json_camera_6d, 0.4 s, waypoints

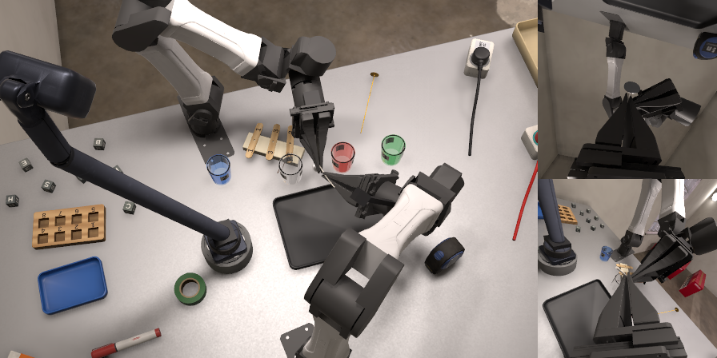R 107 -4 1193, -74 -40 54, 30 -91 -27, 2. L 95 -23 1248, 16 93 -34, 99 -15 4, 2. Camera 1280, -6 -43 -90
{"right": {"position": [0.107, -0.004, 1.193], "rotation": [-0.599, 0.040, -0.800, 0.300, -0.915, -0.271], "gripper": 0.002}, "left": {"position": [0.095, -0.023, 1.248], "rotation": [0.014, 0.340, 0.940, 0.987, -0.155, 0.041], "gripper": 0.002}}

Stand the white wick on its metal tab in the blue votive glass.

{"right": {"position": [0.108, -0.006, 1.192], "rotation": [-0.597, 0.042, -0.801, 0.303, -0.913, -0.274], "gripper": 0.000}, "left": {"position": [0.095, -0.023, 1.248], "rotation": [0.014, 0.340, 0.940, 0.987, -0.155, 0.041], "gripper": 0.002}}
